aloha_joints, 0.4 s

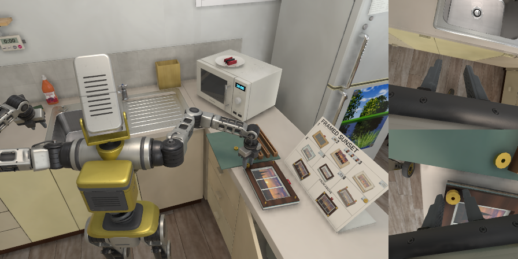R joints 84 13 99 96 -83 -83 36, 258 -584 52, 0 0 -100, 57 -82 0, 34. L joints 64 117 -39 133 99 -79 39, 306 423 285, 47 13 -87, 26 -96 0, 40. Torso joints 477. Base. Camera -698 -303 1007, 80 -1 -60, -2 -100 -1
[1.122, 2.044, -0.672, 2.321, 1.735, -1.377, 0.682, 0.36, 1.465, 0.224, 1.725, 1.672, -1.451, -1.449, 0.620, 0.31, 0.477, 0.000, 0.000, 0.000]

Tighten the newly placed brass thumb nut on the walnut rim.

[1.122, 2.045, -0.676, 2.322, 1.734, -1.374, 0.682, 0.36, 1.418, 0.221, 1.697, 1.663, -1.416, -1.492, -0.325, 0.31, 0.478, 0.000, 0.000, 0.000]
